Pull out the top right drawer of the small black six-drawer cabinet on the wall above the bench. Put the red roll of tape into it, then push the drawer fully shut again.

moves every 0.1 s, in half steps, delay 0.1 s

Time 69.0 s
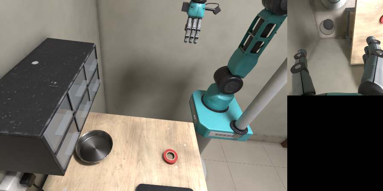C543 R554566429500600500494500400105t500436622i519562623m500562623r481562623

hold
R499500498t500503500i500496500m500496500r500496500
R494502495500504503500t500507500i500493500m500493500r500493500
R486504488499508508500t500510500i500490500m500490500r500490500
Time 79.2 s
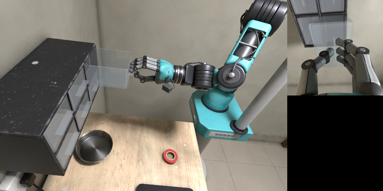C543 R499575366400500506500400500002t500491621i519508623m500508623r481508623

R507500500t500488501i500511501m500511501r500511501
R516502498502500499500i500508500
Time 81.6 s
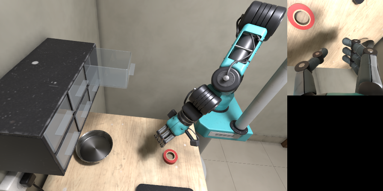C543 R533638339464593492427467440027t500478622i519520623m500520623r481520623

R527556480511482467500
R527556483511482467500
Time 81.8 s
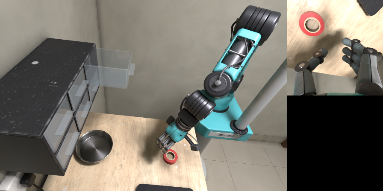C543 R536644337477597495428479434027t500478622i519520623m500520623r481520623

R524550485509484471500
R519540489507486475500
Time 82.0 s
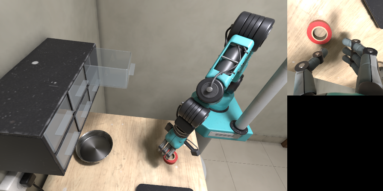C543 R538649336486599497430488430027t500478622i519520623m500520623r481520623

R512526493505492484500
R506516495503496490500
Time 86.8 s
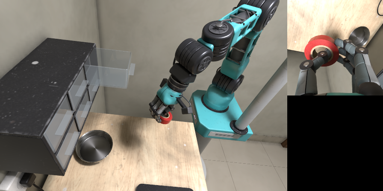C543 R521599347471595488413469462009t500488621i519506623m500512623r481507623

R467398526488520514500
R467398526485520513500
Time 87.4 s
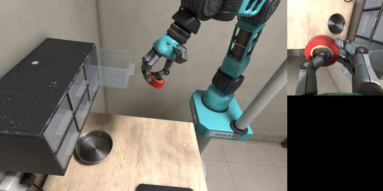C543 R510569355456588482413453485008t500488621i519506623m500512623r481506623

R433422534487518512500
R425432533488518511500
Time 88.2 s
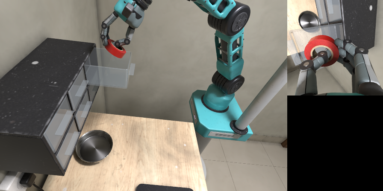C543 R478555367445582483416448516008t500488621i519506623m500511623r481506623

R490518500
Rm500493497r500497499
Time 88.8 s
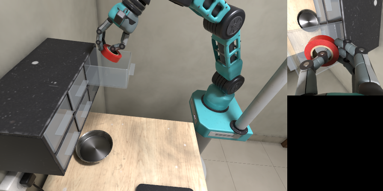C543 R477558367446583484416449517008t500488621i519506623m500511623r481507623

R497532502505498489500
R497544502504496485500
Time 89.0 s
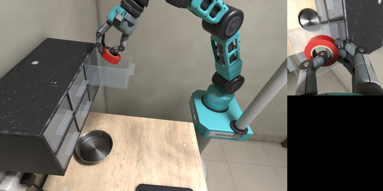C543 R477561368450585485414452516008t500488621i519506623m500511623r481507623

R497554500504496482500
R498554501505496484500
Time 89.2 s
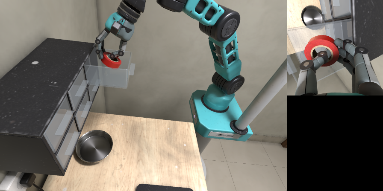C543 R476567368456589486411457514008t500488621i519506623m500511623r481507623

R499552498507496485500
R500544500506498488500
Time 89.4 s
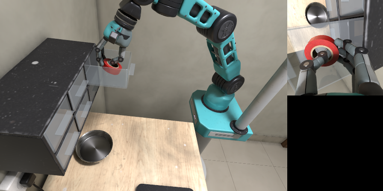C543 R476573368461591487408462511008t500488621i519506623m500511623r481507623

R500534497502500493500
R500526500501500494500
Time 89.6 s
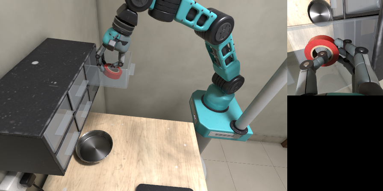C543 R476576367463592489407464510008t500488621i519506623m500511623r481507623

R501514502t500507497m500492496
R499510498
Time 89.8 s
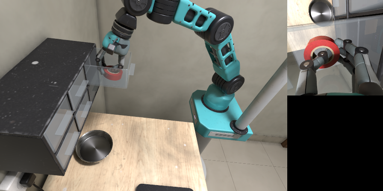C543 R476579368465593489406466510008t500489621i519507623m500512623r481507623

R500504500
hold
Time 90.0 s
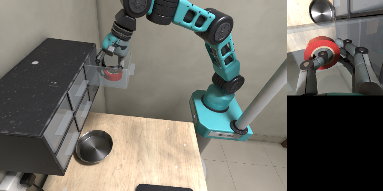C543 R476579368465593489406466510008t500489621i519507623m500512623r481507623

hold
hold
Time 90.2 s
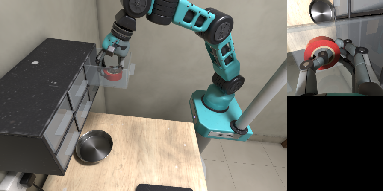C543 R476579368465593489406466510008t500489621i519507623m500512623r481507623

Rt500503499i500498499m500495498r500498499
Rt500501500i500499500m500500501r500499500
Rt500499500i500501500m500501500r500501500
hold
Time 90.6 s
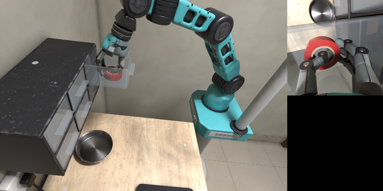C543 R476579368465593489406466510010t500489621i519508624m500514624r481508623

Rt500499500i500501500m500501499r500501500
Rt500499500i500501500r500501500
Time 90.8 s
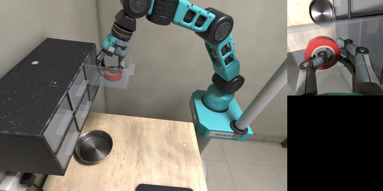C543 R476579368465593489406466510011t500488621i519509624m500514623r481508623

Rt500495500i500505500m500505500r500506500
Rt500493500i500508499r500508500
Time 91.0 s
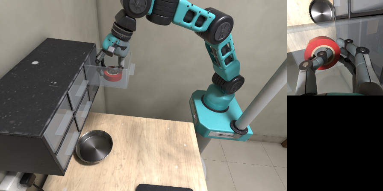C543 R476579368465593489406466510012t500487621i519509624m500515623r481509623

Rm500503500
Rt500497501
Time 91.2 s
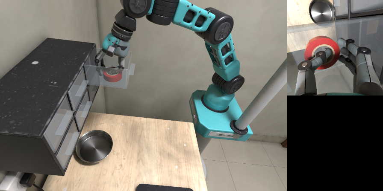C543 R476579368465593489406466510018t500484621i519512623m500518623r481513623

R500498500i500502500m500499500
R500494500m500498500
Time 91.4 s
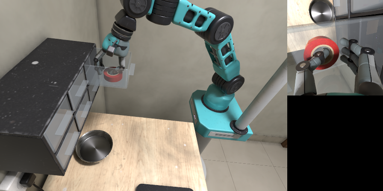C543 R476579368465593489406466510022t500482621i519516623m500518623r481516623

R500486500500500503500t500501500
R500474500498500507500m500499500
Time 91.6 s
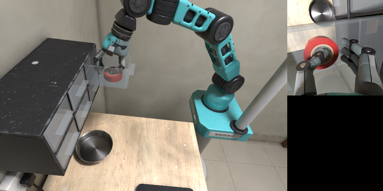C543 R476578368465593489407466510021t500481622i519517623m500517623r481517623

R504456502495500511500
R506440505495502516500
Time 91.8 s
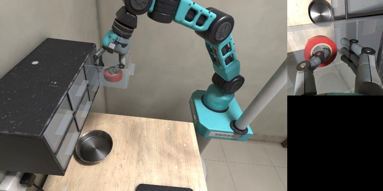C543 R476576368463592488407464511020t500481622i519517623m500517623r481517623

R515428504494502522500
R528426501496502525500
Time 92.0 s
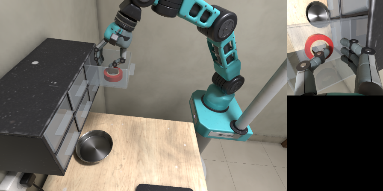C543 R477568368456588486411457512020t500482622i519517623m500517623r481517623

R545436497499504528500
R560458491503504530500
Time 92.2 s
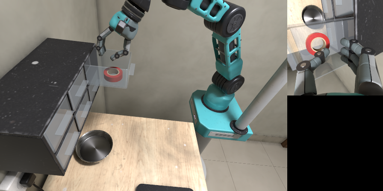C543 R479561368449585485414451513020t500482622i519517623m500517623r481517623

R572486489507506530500
R576516489511506529500
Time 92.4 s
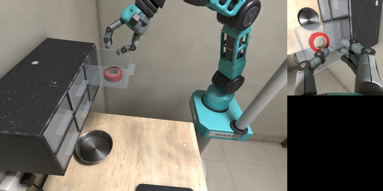C543 R487556367437577487422439514020t500482622i519517623m500517623r481517623

R573542491516506528500
R561560495519506529500
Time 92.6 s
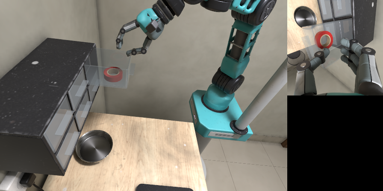C543 R496558366429570492430430513020t500482622i519517623m500517623r481517623

R542564496519506526500
R520556497517502523500
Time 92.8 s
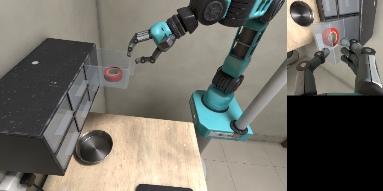C543 R500564366423564497436424511020t500482622i519517623m500517623r481517623

R496542498513500518500
R474526502507500510500
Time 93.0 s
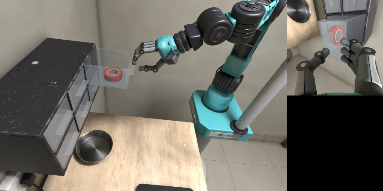C543 R503571366417555502445417505020t500482622i519517623m500517623r481517623

R457514502505500504500
R444504501
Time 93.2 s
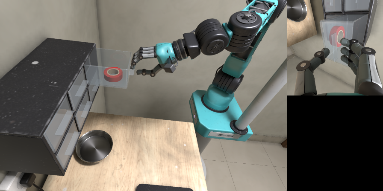C543 R499573366415553504447415503020t500482622i519517623m500517623r481517623

R435502503
R429500505
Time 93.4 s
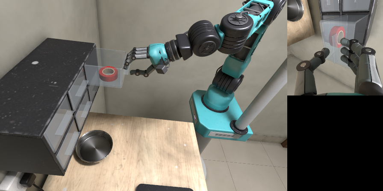C543 R494573366415553504447415502020t500482622i519517623m500517623r481516623

R428500503
R431500504
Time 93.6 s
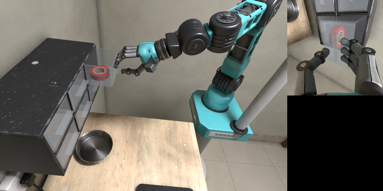C543 R485573367415553505447415502020t500482622i519517623m500517623r481516623

R439500505
R451500504
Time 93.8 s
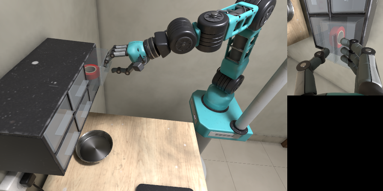C543 R477573367415553505447415502020t500482622i519517623m500517623r481516623

R462500503
R474500502
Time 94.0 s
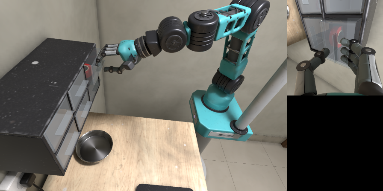C543 R473573367415553505447415502020t500482622i519517623m500517623r481516623

R484500499
R491500502
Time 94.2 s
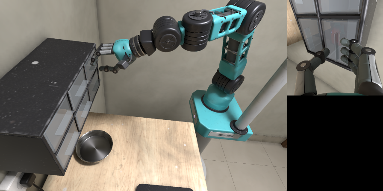C543 R470573367415553504447415502020t500482622i519517623m500517623r481516623

R496500501
hold
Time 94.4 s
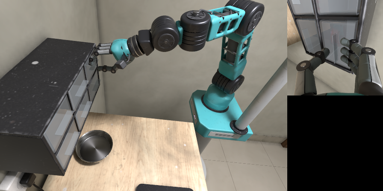C543 R469573367415553504447415502019t500482622i519516623m500516623r481516623

hold
R514498499t500498500i500502500m500503500r500504500
R535496497t500495500i500507500m500507500r500508500
